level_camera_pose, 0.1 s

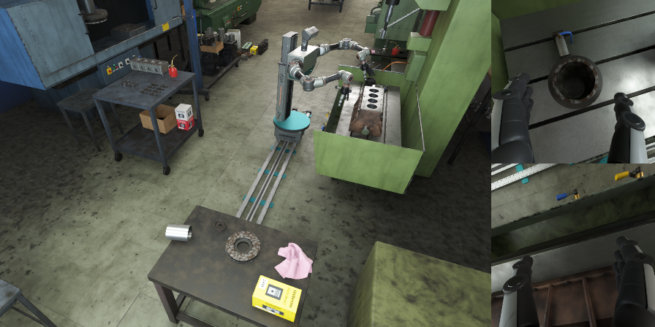R 873 1269 2378, 0 100 0, 56 0 83, 126, tips 0 -75 145, 23 74 147, 0 74 147, -23 74 147. L 1253 1234 2830, 44 83 -35, -67 4 -74, 126, tips 0 77 144, 23 -73 147, 0 -72 147, -23 -74 147. Base. Camera 1453, -1 64 76, 100 1 0
R718817844500600500556500583126t500500500i500500500m500500500r500500500 L813809958544583465433504426126t500500500i500500500m500500500r500500500 B500500500

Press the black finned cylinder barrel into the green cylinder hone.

R718817845 L806800963543583465433504426126t500499501m500498500
